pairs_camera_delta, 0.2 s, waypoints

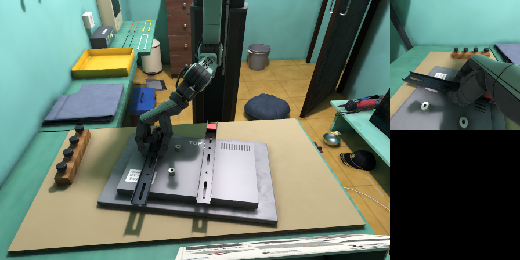R -128 65 745, -5 100 2, -100 -5 8, 16, tips 19 31 148, 20 81 149, 8 52 85, -13 48 76. Base. Camera 595, -1 -78 -62

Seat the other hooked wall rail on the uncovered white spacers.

position x=+13 y=-14 z=-8 rotation rx=-0.1 ry=-0.1 rz=+0.0 grip=-15 thumb thumb_x=+3 thumb_y=+23 thumb_z=-6 index index_x=+4 index_y=-23 index_z=-7 middle middle_x=+0 middle_y=+0 middle_z=-4 ring ring_x=+0 ring_y=+0 ring_z=-3 | base forward=+0 left=+0 turn_left=+0.0
